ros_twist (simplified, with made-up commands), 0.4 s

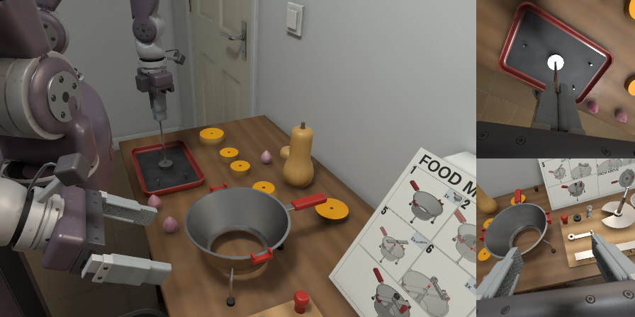R 166 -313 234, 84 -2 -55, -5 -100 -5, 94. L 286 211 172, 0 0 -100, 31 -95 0, 5. Base. Camera 138 -673 574, 33 78 -52, 92 -39 0

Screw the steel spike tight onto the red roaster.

right_twist: {linear: {x: 0.000, y: 0.000, z: 0.000}, angular: {x: 0.00, y: 0.00, z: 0.00}}
right_gripper: {position: 0.094}
left_twist: {linear: {x: 0.001, y: -0.003, z: 0.000}, angular: {x: 0.00, y: 0.00, z: -0.59}}
left_gripper: {position: 0.000}
cmd_vel: {linear: {x: 0.000, y: 0.000}, angular: {z: 0.000}}
